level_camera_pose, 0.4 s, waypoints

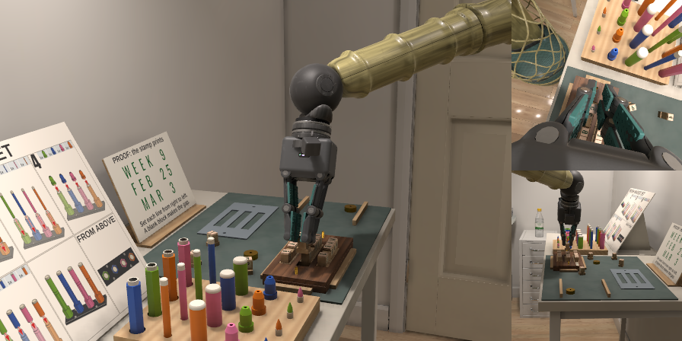R 62 369 940, -14 91 -40, -94 0 35, 14. Camera 1236, -1 27 96, 100 3 0
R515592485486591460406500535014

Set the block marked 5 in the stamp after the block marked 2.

R515593485486591460406500535012
